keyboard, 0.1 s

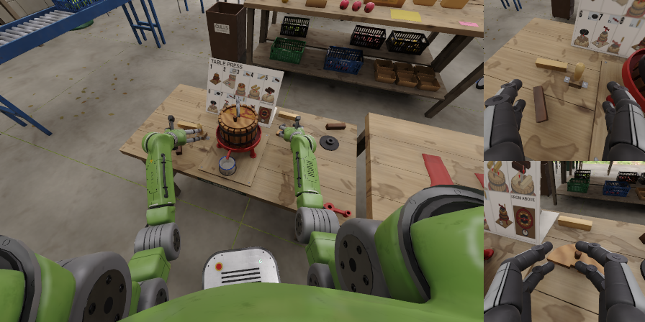R 240 668 625, 3 53 85, 100 0 -3, 35, tips 18 -25 147, 18 25 147, -18 25 146, -18 -25 146. L -276 625 556, 3 64 77, 100 0 -5, 126, tips 18 74 146, 18 -74 146, -18 -73 147, -18 74 147. Base. Camera 767, 0 84 54, 100 0 0

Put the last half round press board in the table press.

R> a1 w1 L> a1 f1 w1 B 19 19 -2.0
